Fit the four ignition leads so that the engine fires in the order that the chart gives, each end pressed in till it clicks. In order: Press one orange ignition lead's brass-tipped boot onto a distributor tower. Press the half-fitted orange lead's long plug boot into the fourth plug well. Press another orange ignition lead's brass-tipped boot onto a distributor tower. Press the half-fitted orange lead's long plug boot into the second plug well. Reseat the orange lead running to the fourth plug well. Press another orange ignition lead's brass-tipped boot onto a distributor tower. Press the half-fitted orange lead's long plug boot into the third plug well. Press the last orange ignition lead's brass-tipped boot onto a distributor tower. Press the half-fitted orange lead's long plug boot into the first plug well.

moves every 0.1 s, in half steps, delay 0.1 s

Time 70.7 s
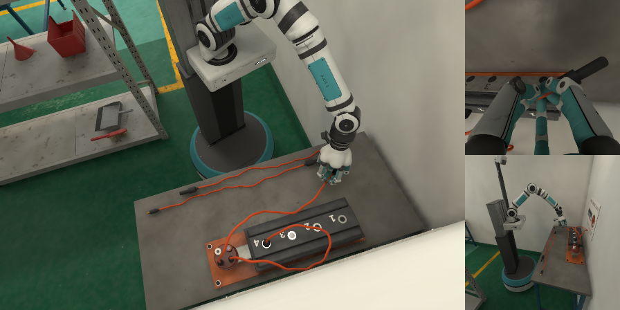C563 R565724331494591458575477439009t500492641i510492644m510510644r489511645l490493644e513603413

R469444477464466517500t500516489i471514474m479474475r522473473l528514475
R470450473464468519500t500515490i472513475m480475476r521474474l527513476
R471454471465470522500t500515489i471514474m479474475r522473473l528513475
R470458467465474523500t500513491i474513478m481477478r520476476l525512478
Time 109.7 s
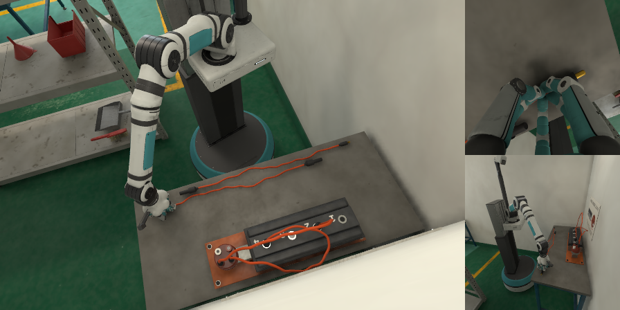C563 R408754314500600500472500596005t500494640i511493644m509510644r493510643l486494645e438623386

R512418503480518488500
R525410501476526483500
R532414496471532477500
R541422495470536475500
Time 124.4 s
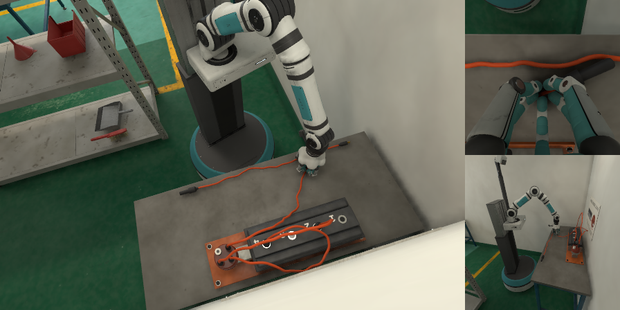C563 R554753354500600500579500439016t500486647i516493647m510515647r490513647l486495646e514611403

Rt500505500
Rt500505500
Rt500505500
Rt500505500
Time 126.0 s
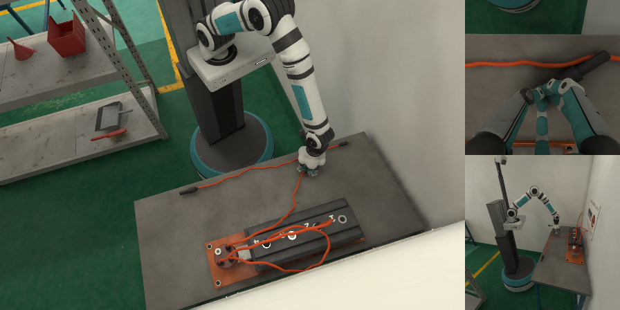C563 R554751354500600499579500439008t500497647i510497642m510514646r490512646l491497644e513609405

R486404484471482507500
R479404471464478509500
R473412463459478512500
R472424459459478512500t500531474
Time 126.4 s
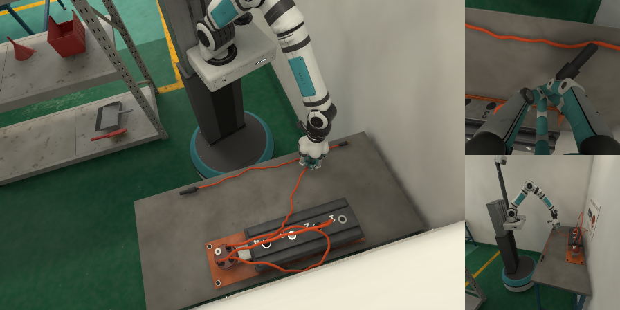C563 R551732350497597477587491451008t500497647i510497642m510514646r490512646l491497644e506596416

R471432455462478510500
R466440449464480511500
R465446445464482511500
R466450443463484513500
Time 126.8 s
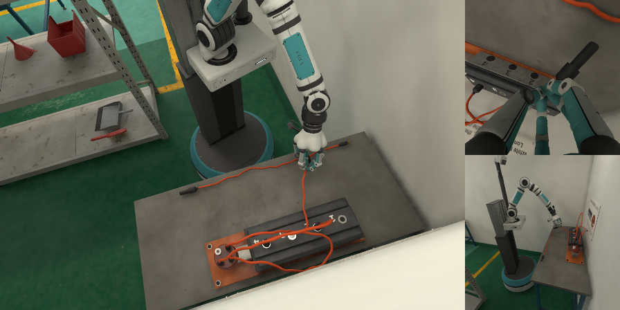C563 R545716338496586450594486470008t500497647i510497642m510514646r490512646l491497644e500589423

R467454439462486517500
R466460437462486519500
R467462433459488520500
R468468429455490521500
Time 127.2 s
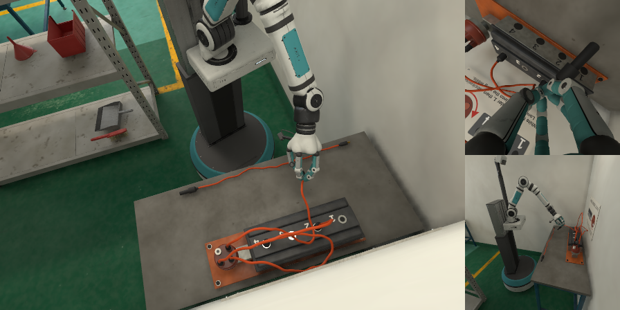C563 R538706324495569427598491485007t500497647i510497642m510514646r490512646l491497643e497588423

R469472423451488520500
R471478417448488515500
R472486413445488510500
R477496411449488505500
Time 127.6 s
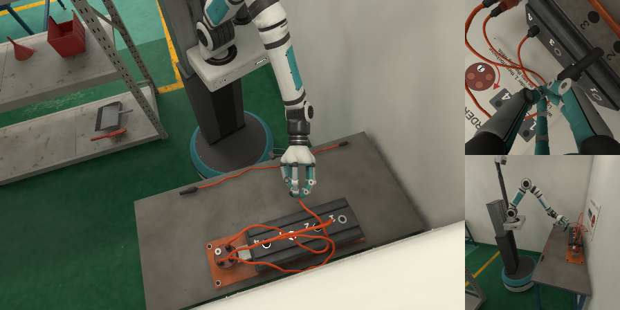C563 R532699306494538408600501494007t500497647i510497642m509514646r490512646l491498643e500594414

R481506410455488498500r524469466
R486512422464490496500
R491512442474494495500
R494506469487498496500
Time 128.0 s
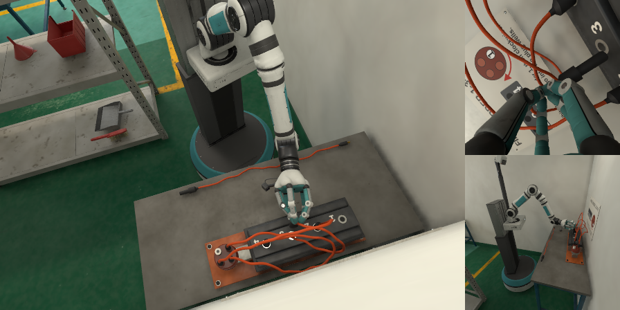C563 R529699287503506400600501503007t500497647i510497642m509514646r490512646l491498643e501609397

hold
R498498501
hold
hold
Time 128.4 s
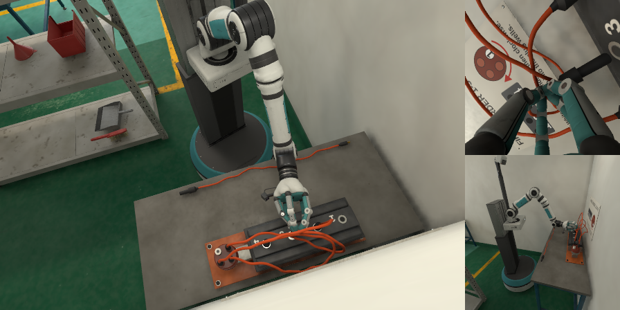C563 R528700283504501400600500504007t500497647i510497642m509514646r490512646l491498643e501613394

hold
hold
hold
hold
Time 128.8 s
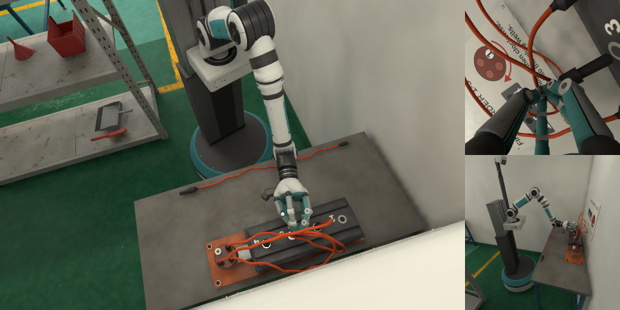C563 R528700283504501400600500504007t500497647i510497642m509514646r490512646l491498643e501613394

hold
hold
hold
hold
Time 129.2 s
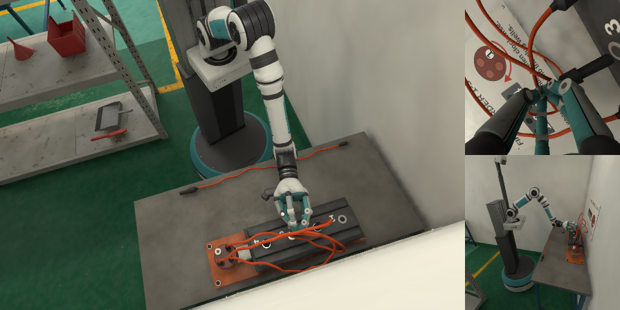C563 R528700283504501400600500504007t500497647i510497642m509514646r490512646l491498643e501613394

hold
hold
hold
hold
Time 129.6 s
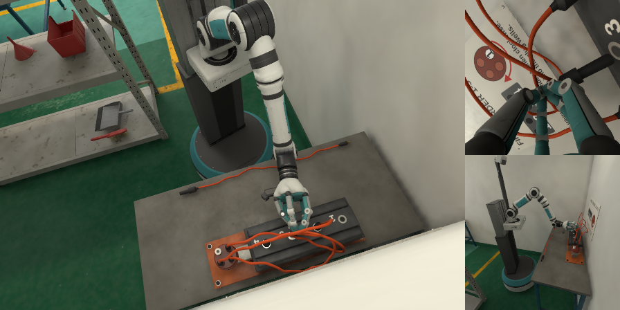C563 R528700283504501400600500504007t500497647i510497642m509514646r490512646l491498643e501613394

hold
hold
hold
hold
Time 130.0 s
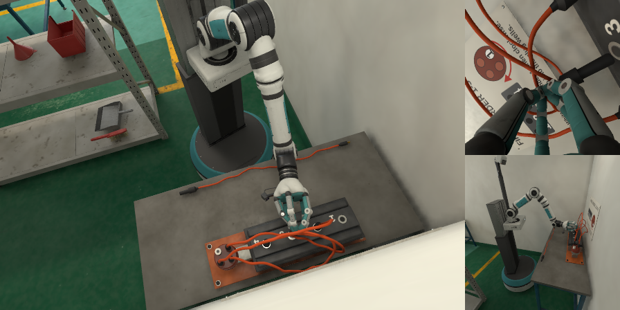C563 R528700283504501400600500504007t500497647i510497642m509514646r490512646l491498643e501613394

hold
hold
hold
hold
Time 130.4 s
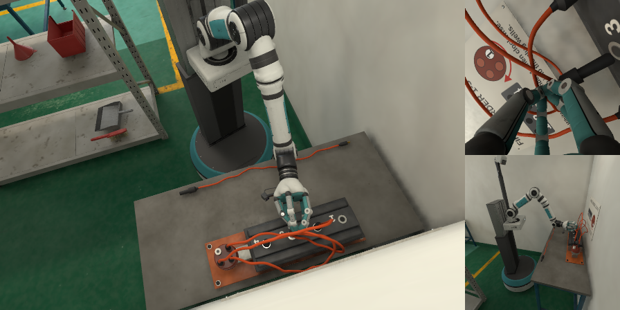C563 R528700283504501400600500504007t500497647i510497642m509514646r490512646l491498643e501613394

hold
hold
hold
hold
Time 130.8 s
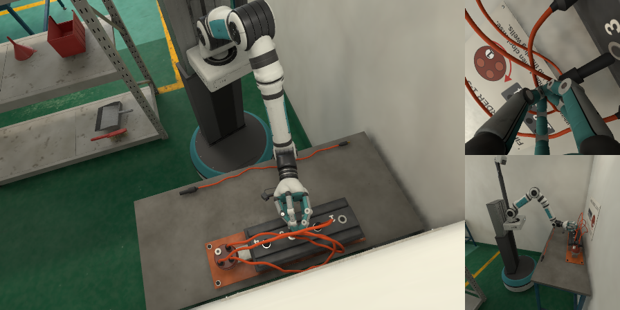C563 R528700283504501400600500504008t500497647i510497642m509514646r490512646l491498643e501613394

hold
hold
hold
hold
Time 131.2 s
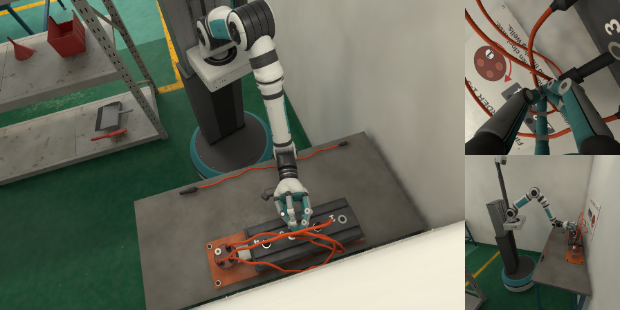C563 R528700283504501400600500504007t500497647i510497642m509514646r490512646l491498643e501613394

hold
hold
hold
hold
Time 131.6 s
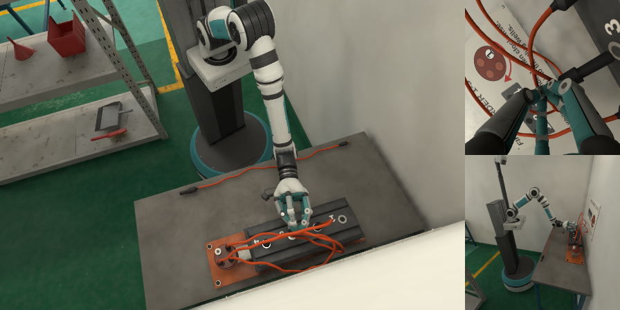C563 R528700283504501400600500504008t500497647i510497642m509514646r490512646l491498643e501613394

hold
hold
hold
hold
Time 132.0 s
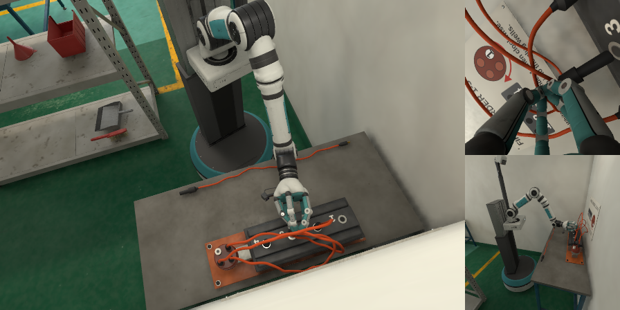C563 R528700283504501400600500504008t500497647i510497642m509514646r490512646l491498643e501613394

hold
hold
hold
hold
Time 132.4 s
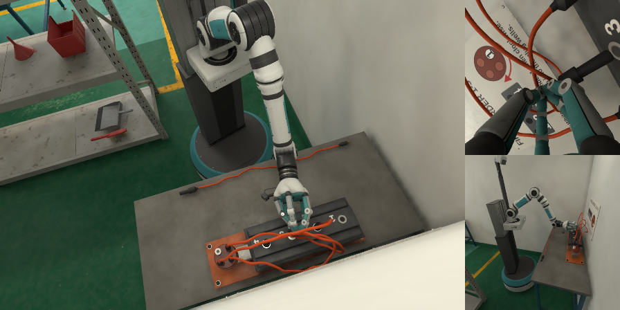C563 R528700283504501400600500504007t500497647i510497642m509514646r490512646l491498643e501613394

hold
hold
hold
hold
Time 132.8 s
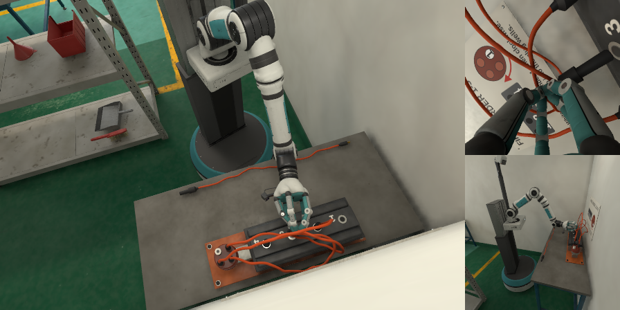C563 R528700283504501400600500504008t500497647i510497642m509514646r490512646l491498643e501613394

hold
hold
hold
hold
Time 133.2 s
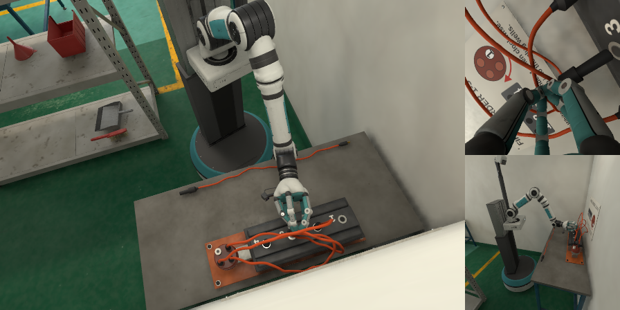C563 R528700283504501400600500504007t500497647i510497642m509514646r490512646l491498643e501613394

hold
hold
hold
hold
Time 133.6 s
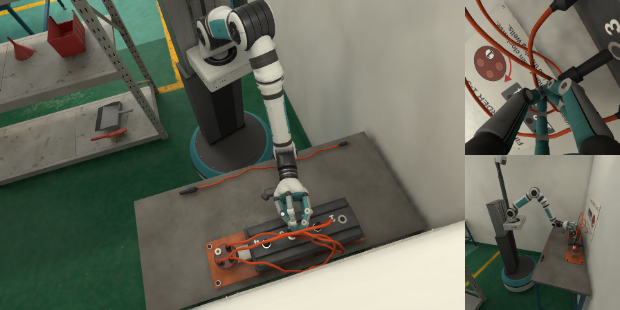C563 R528700283504501400600500504007t500497647i510497642m509514646r490512646l491498643e501613394

hold
hold
hold
hold
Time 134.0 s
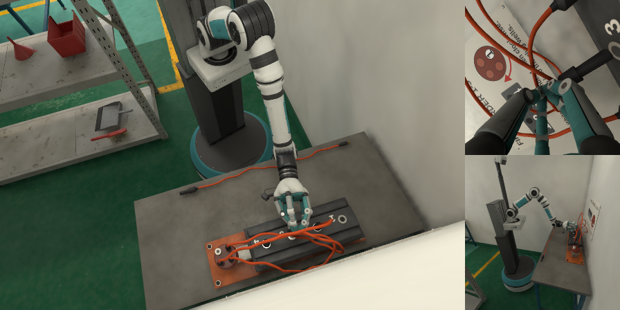C563 R528700283504501400600500504007t500497647i510497642m509514646r490512646l491498643e501613394

R498502499493500494500
R500508500489500489500
R499512502489500489500
R499510502490500491500
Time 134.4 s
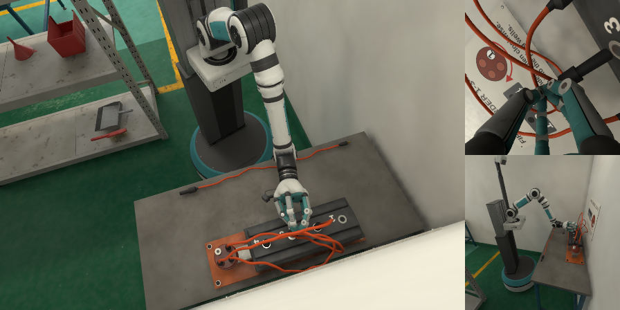C563 R529702283503495400600495504007t500497647i510497642m509514646r490512646l491498643e503617391

R498508501493500494500
R498506501
R498506501
R498506501
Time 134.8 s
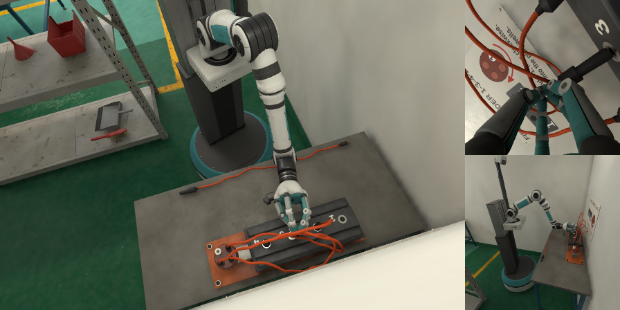C563 R529703283503491400600491504007t500497647i510497642m509514646r490512646l491498643e504620390

R495508505
R492512508
hold
R496502501
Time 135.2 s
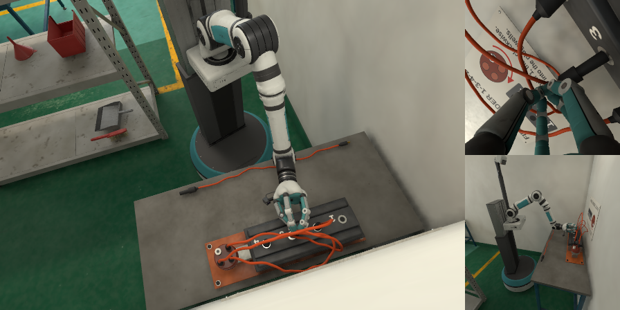C563 R528706284503491400600491504007t500497647i510497642m509513646r490512646l491498643e504622389

hold
hold
R497500503
R495502505
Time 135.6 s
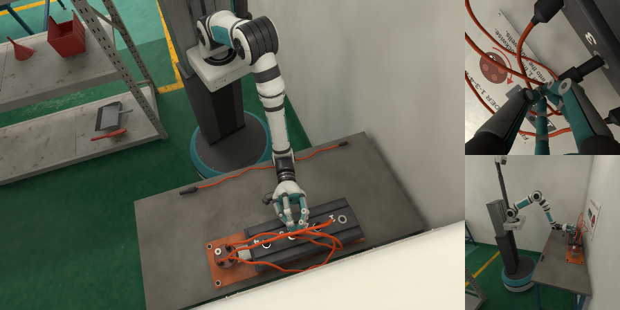C563 R528706284503491400600491504007t500497647i510497642m509513646r490512646l491498643e504622389

R495512505
R495520503
R498524501
R498528501
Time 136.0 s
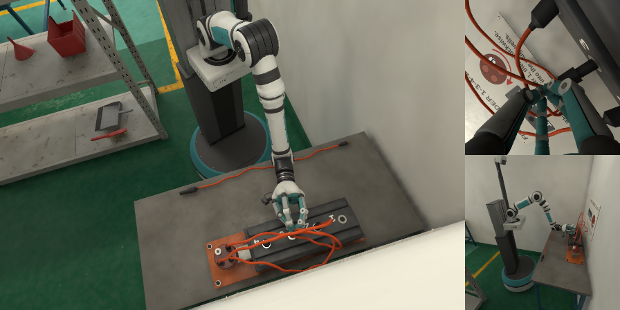C563 R527709284503491400600491504007t500497647i510497642m509514646r490512646l491498643e504624388

R498530501
R498536501
R498542501
R498542501
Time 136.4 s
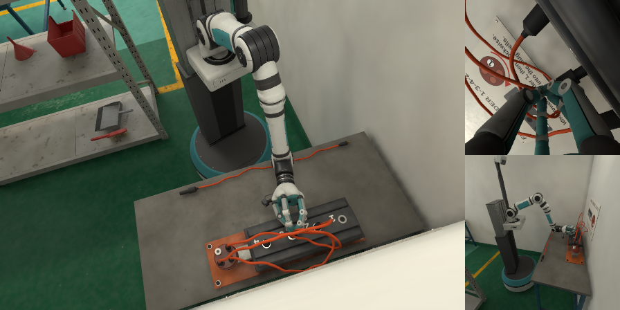C563 R527713284503489401600491504008t500497647i509498642m509514646r490512646l491498643e505629386

R498532501
R498522501
R498512501
R498504501
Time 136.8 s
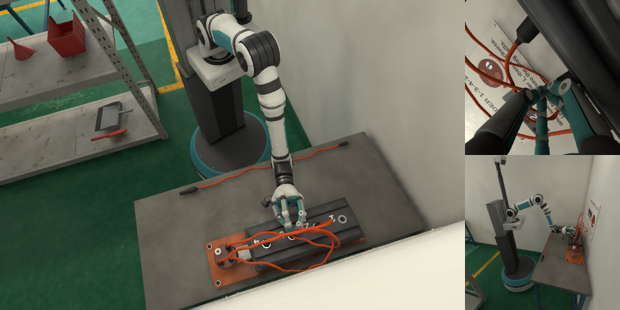C563 R527715284503489401599491504008t500497647i509498642m509514646r490512646l491498643e506630385

R498498501
R498494501
hold
hold
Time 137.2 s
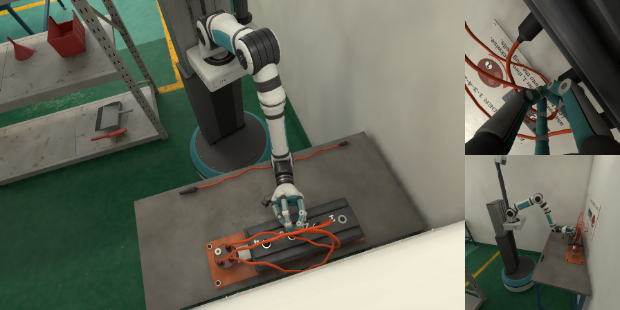C563 R527714284503491400600491504007t500497647i509498642m509514646r490512646l491498643e505628386

R498498501t500530474m477467466l532509470
Rt500520483i478507482m481473476r519475476l524507480
Rt500501494i494501497m492488492r509490492l507501495
Rt500489499i507497504m501500500r500502500l493497503
Rt500485501i509498505m502503501r499504501l491497504
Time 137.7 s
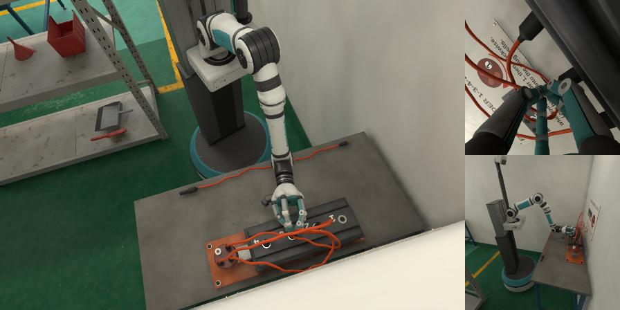C563 R527714284503491400600491504008t500495646i509496642m509513646r490511646l490497643e505627386

Rt500485501i511499505r497506502l491499503
Rt500493501i510499504m504504501r497505502l495499501
Rr497504502l499500500
Ri507500503m501500500
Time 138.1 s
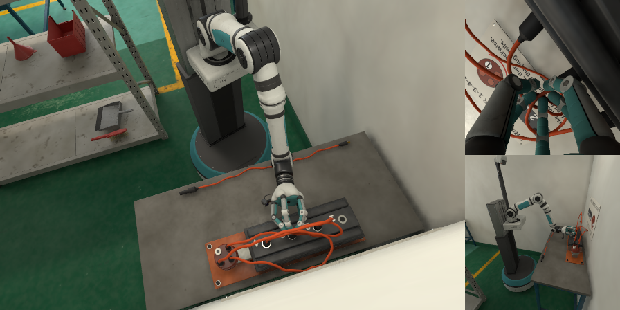C563 R527714284503491400600491504022t500480647i517494646m511515647r490515646l482494647e505627386

Rt500501500m500499500
Rm499499500
Ri504501501r496502501
Ri503501501
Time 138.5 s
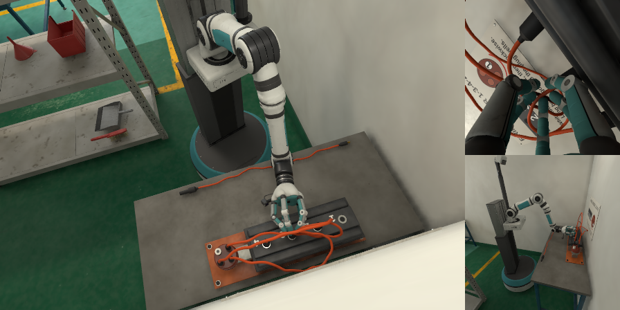C563 R527714284503491400600491504022t500481647i520493648m512516647r490516646l482494647e505627386

Rt500499500i504501501m500501500r495503502l499500500
R500496523510502503500t500496500i508500501m503504500r493506502l496499500
R500492554523504506500t500492500i512499500m505508500r490509501l492498500
R504482582536508506500t500492500i507498499m505507500r493508500l492497500
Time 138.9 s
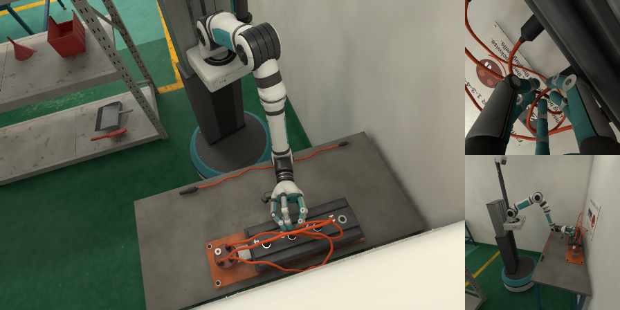C563 R527714290502500400600494502032t500477647i525494648m513519647r484521648l479493646e506621390

R512476599545510504500i502498499m503504500r499503499
R521472599551512497500t500498500r502500499l497499500
R525472592555516488500i498499499r502498499
R532476586555516482500
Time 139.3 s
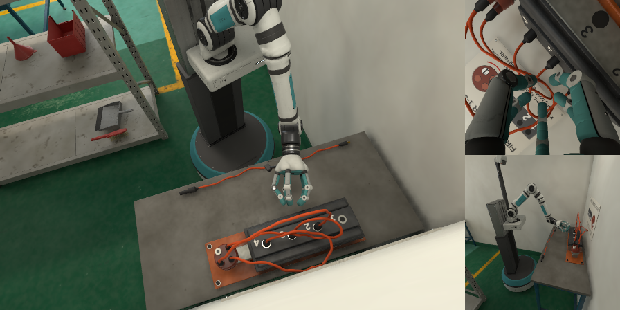C563 R531709311493536407599493490041t500472647i528491647m516522647r483524647l474491646e504599411

R536480580551514474500r501499500
R537482577545512471500
R541484576542512468500
R546488575538512467500
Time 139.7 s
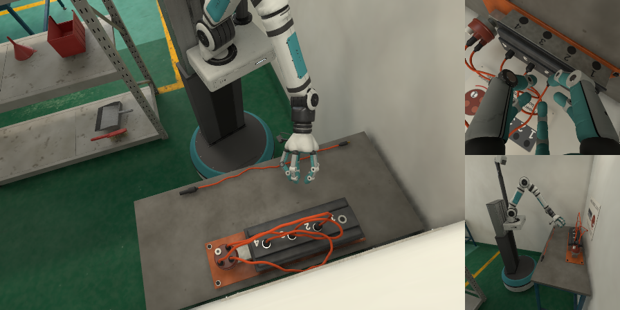C563 R538707327495563423596481478040t500472647i527491646m516522647r484523646l473491646e499589423

R550490576536512466500
R557494580536512468500
R562498583535512470500
R568508585535512470500
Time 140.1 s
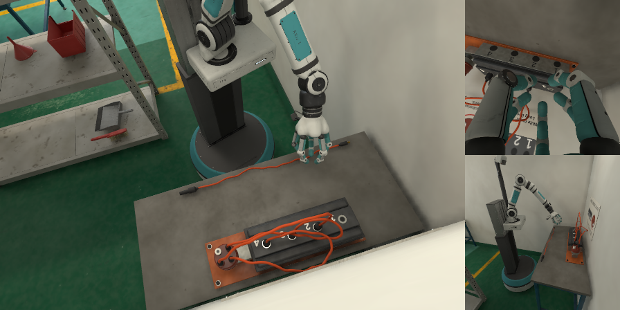C563 R550706345506582442586467462040t500472647i527491646m516522647r484523647l473491646e495584432

R572514586535512470500
R577526583537510473500
R580538580536508475500
R575554566531508479500
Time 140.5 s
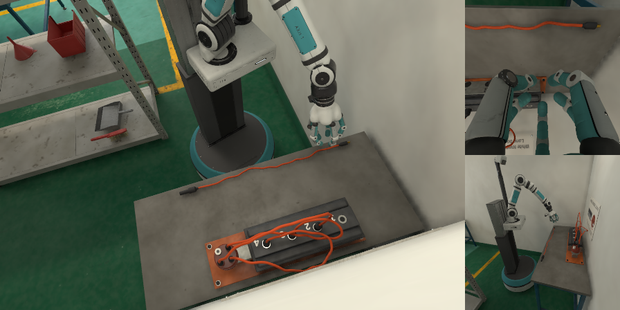C563 R567711365520591464575463445040t500472647i527491646m516522647r484523647l473491646e497584435

R572568549525506486500
R555570527519504493500
R535562510514502495500
R516540502
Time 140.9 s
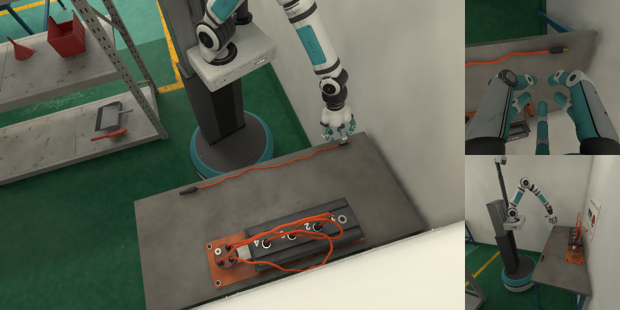C563 R582725374526594478569466436040t500472647i527491646m516522647r484523647l473491646e508590429

R504514501502500499500
hold
hold
R499512502505508504500
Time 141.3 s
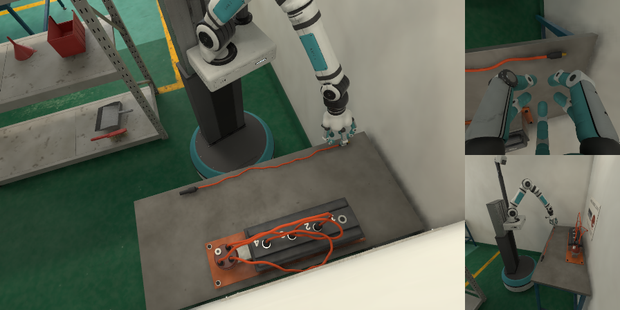C563 R583729374526595480569468435040t500472647i527491646m516522647r484523647l473491646e512594427

R502528507513520506500
R506536510518528509500
R506536510520534512500
R503538511521540514500
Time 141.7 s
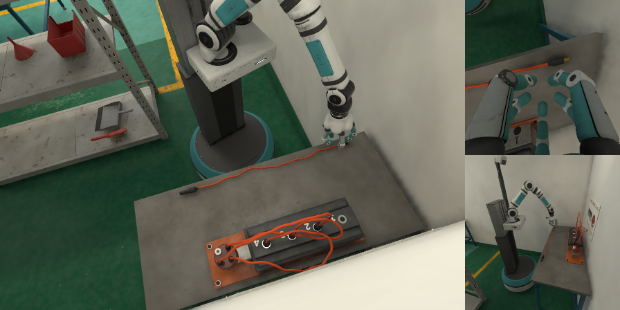C563 R584736376518598487559479422040t500472647i527491646m516522647r484523647l473491646e516598424

R503540511520544516500
R504548509517542515500
R504554507515536514500
R501546504509522511500
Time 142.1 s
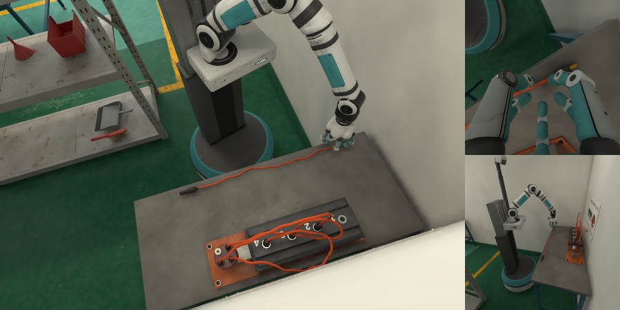C563 R585746378503600498532497405040t500472647i527491646m516522647r484523647l473491646e524607420

R498534501
R498524501
R498516501t500502500i499500500m499499500r501499500l501500500
Rt500506500i496501500m497496500r503496500l505501500
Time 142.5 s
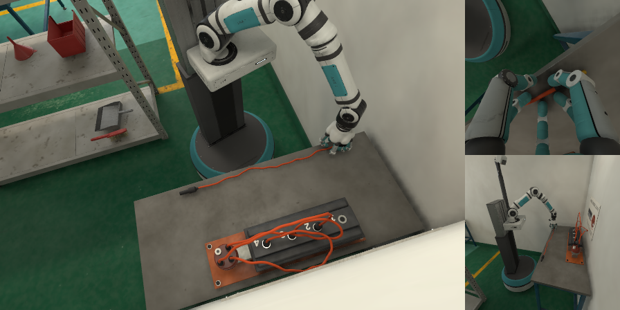C563 R585754379500600500526500403039t500472647i526491646m516522646r484522646l473491646e529615417

R498504501t500509500i493503500m495494500r505493500l508503500
Rt500505500i491503500r506492500l510503500
Rt500500499i496502500r503496500l504502500
Ri496501500m498496500r502497500l504501500
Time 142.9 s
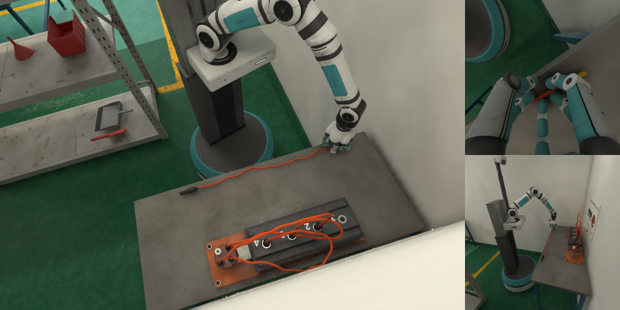C563 R585754379500600500526500403027t500476648i520494646m512517646r488516646l481494646e529615417

Rt500510496i493502496m496493496r505494496l507502496
Rt500523489i478508485m487481485r514481485l522508485
Rt500533481i466511472m479472472r521471472l534512472
Rt500533478i465512470m479471470r521471470l534513470
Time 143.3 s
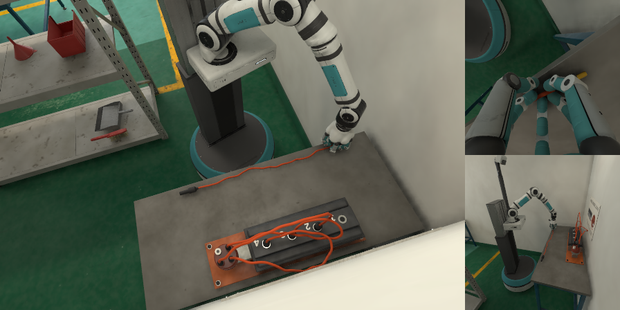C563 R585754380499600501526501403014t500481646i512492643m509510643r493509643l485493644e530615417

Rt500529480i470513474m480475474r518475474
R501500488t500526482i473515478m482479477r516478477l532514473
Rt500526481i473515477m482479477l533514472
Rt500527481m482478476r515478477l533514471
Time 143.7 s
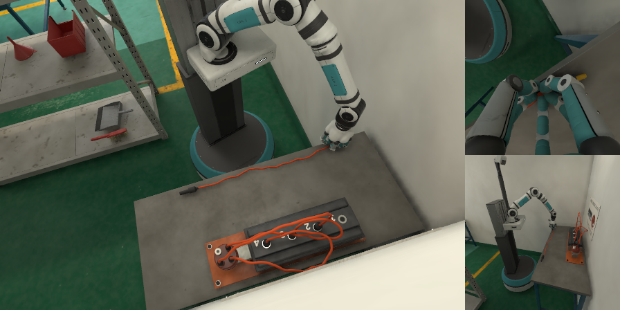C563 R585754381499600501526502403007t500483645i510490641m508507641r496506641l486493644e530615417

Ri472515476
hold
Rm481478475
hold
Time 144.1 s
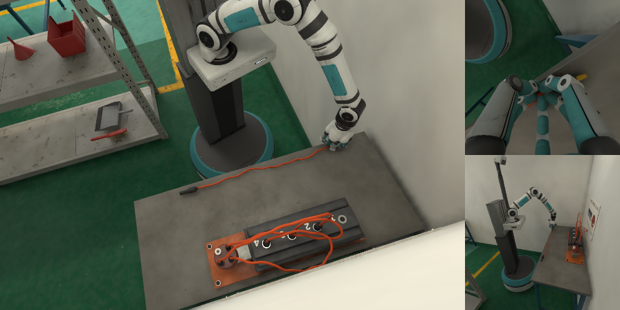C563 R585754381499600501526502403007t500483645i510490641m508506641r497506641l486493644e530615417

hold
R501496488l534514471
R501494490
R501490490
